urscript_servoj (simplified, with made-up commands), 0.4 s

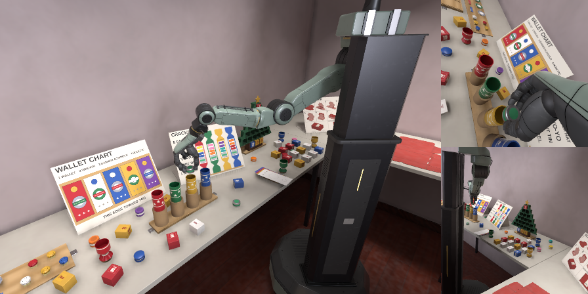R joints -109 55 46 -14 -77 24, -140 745 214, 5 -17 -98, 11 98 -16, 31, tips 20 29 149, 31 78 150, 8 79 150, -14 51 67. Torso joints 699. Base. Camera -1038 574 727, 91 3 -42, 2 -100 -2
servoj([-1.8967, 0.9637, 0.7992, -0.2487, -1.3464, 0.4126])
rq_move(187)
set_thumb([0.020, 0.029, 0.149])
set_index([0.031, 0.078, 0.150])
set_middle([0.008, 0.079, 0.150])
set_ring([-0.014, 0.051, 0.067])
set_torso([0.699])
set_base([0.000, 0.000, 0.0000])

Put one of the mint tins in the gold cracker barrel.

servoj([-1.9057, 0.9642, 0.7410, -0.2546, -1.2794, 0.4345])
rq_move(219)
set_thumb([0.021, 0.039, 0.147])
set_index([0.030, 0.072, 0.148])
set_middle([0.008, 0.074, 0.148])
set_ring([-0.014, 0.051, 0.068])
